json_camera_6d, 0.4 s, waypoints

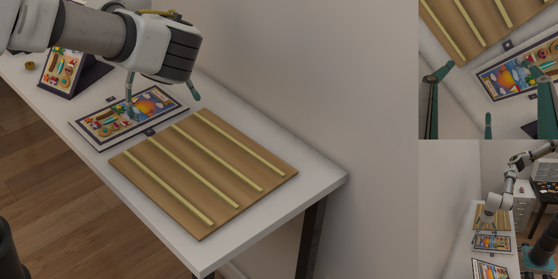R -119 -119 1480, 18 65 74, -92 -15 35, 175, tips 0 -96 200, 84 48 200, -83 48 200. Base. Camera 925, 0 -76 -65
{"arm": {"position": [-0.119, -0.119, 1.480], "rotation": [-0.338, 0.747, -0.572, -0.924, -0.150, 0.351], "gripper": 0.175, "thumb": [0.000, -0.096, 0.200], "index": [0.084, 0.048, 0.200], "middle": [-0.083, 0.048, 0.200]}, "base": [0.000, 0.000, 0.000]}

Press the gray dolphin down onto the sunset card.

{"arm": {"position": [-0.119, -0.110, 1.488], "rotation": [-0.338, 0.744, -0.576, -0.925, -0.150, 0.350], "gripper": 0.175, "thumb": [0.000, -0.096, 0.200], "index": [0.083, 0.048, 0.199], "middle": [-0.084, 0.048, 0.199]}, "base": [0.000, 0.000, 0.000]}
